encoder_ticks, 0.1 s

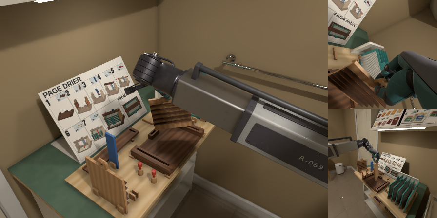R joints -12 100 145 -51 -89 44, 706 -20 258, -17 -41 -89, 72 -68 17, 3, tips 15 37 122, 24 55 121, 6 55 123, -8 28 65, -17 31 57. Torso joints 661. Base. Camera 240 524 695, 54 -61 -57, -74 -67 2
1912,3191,145,1465,1036,2553,3,15,37,122,24,55,121,6,55,123,-8,28,65,-17,31,57,661,0,0,2048

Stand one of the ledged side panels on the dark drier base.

1924,3160,166,1372,973,2703,0,17,54,114,22,47,118,5,46,119,-8,28,64,-16,30,58,661,0,0,2048
